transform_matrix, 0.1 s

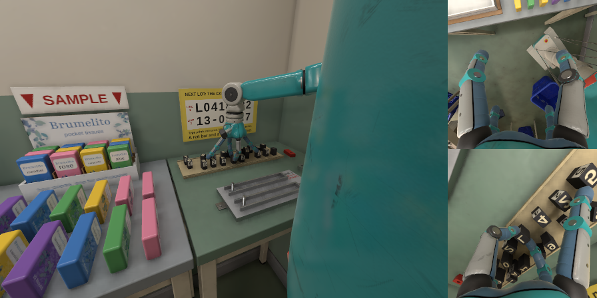R 373 -576 35, 0 1 -100, 77 -64 0, 18, tips 0 -15 123, 93 0 111, 0 16 122, -93 0 111. L 378 179 345, 0 0 -100, 0 -100 0, 126, tips 0 73 123, 73 0 123, 0 -73 123, -73 0 123. Base. Head -60 22. Camera 123 -80 284, 47 -80 -37, -86 -50 0
right matrix: 0.643 0.766 0.000 0.373 0.766 -0.643 0.006 -0.576 0.005 -0.004 -1.000 0.035; gripper: 0.018; thumb: 0.000 -0.015 0.123; index: 0.093 0.000 0.111; middle: 0.000 0.016 0.122; ring: -0.093 0.000 0.111
left matrix: 1.000 0.000 -0.002 0.378 0.000 -1.000 0.000 0.179 -0.002 0.000 -1.000 0.345; gripper: 0.126; thumb: 0.000 0.073 0.123; index: 0.073 0.000 0.123; middle: 0.000 -0.073 0.123; ring: -0.073 0.000 0.123
base: 0.000 0.000 0.000
head: -1.041 0.381

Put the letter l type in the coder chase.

right matrix: 0.643 0.766 0.000 0.373 0.766 -0.643 0.006 -0.577 0.005 -0.004 -1.000 0.038; gripper: 0.002; thumb: 0.000 -0.004 0.117; index: 0.087 0.000 0.115; middle: 0.000 0.001 0.114; ring: -0.087 0.000 0.115
left matrix: 1.000 0.000 -0.003 0.378 0.000 -1.000 0.000 0.179 -0.003 0.000 -1.000 0.345
